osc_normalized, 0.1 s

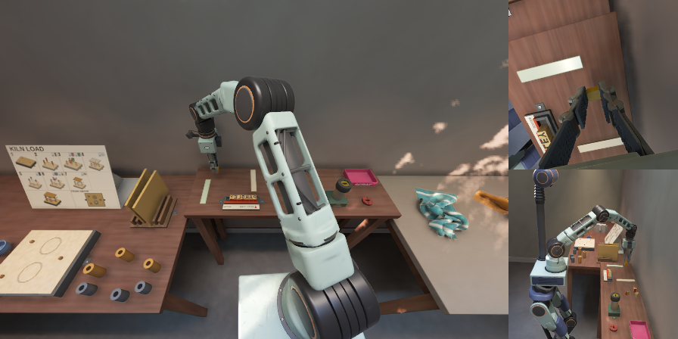R 565 283 81, -2 0 -100, 100 -3 -2, 21. Base. Camera 0 130 659, 68 -4 -73, -6 -100 0

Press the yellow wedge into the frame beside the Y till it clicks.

[-0.141, -0.051, 0.006, 0.004, 0.027, -0.005, 1.00, 0.000, 0.000, 0.000]
